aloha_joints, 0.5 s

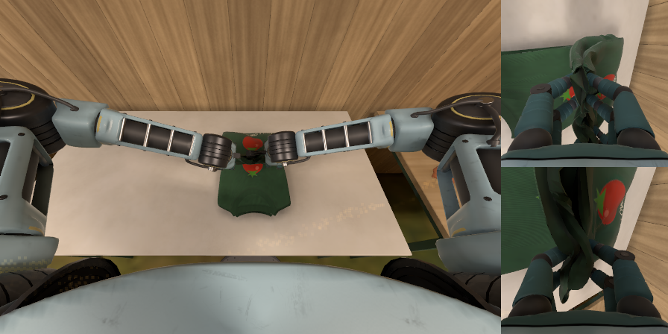R joints 92 31 -113 115 -133 70 -87, 490 -78 165, 53 -1 -85, 85 8 53, 2, tips 20 -11 130, 19 8 131, -19 -1 129, -19 -22 129. L joints 97 32 -117 121 -132 70 98, 470 79 178, 53 -1 -85, 84 -8 53, 3, tips 18 6 130, 19 -13 131, -19 -8 131, -19 10 131. Torso joints 782. Base. Head 0 58. Camera 123 0 667, 53 0 -85, 0 -100 0
[1.693, 0.551, -2.040, 2.106, -2.295, 1.220, 1.703, 0.02, 0.018, 0.006, 0.130, 0.019, -0.013, 0.131, -0.019, -0.008, 0.131, -0.019, 0.010, 0.131, 1.597, 0.545, -1.977, 2.008, -2.322, 1.226, -1.518, 0.02, 0.020, -0.011, 0.130, 0.019, 0.008, 0.131, -0.019, -0.001, 0.129, -0.019, -0.022, 0.129, 0.782, 0.000, 0.000, 0.000, 0.001, 1.013]

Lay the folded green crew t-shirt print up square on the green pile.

[1.611, 0.518, -2.093, 2.170, -2.457, 1.286, 1.842, 0.00, 0.019, -0.021, 0.112, 0.019, 0.031, 0.098, -0.019, 0.034, 0.096, -0.019, -0.030, 0.098, 1.539, 0.546, -2.036, 2.083, -2.471, 1.263, -1.401, 0.00, 0.019, 0.018, 0.112, 0.019, -0.032, 0.097, -0.019, -0.035, 0.098, -0.019, 0.014, 0.109, 0.782, 0.000, 0.000, 0.000, 0.000, 1.011]
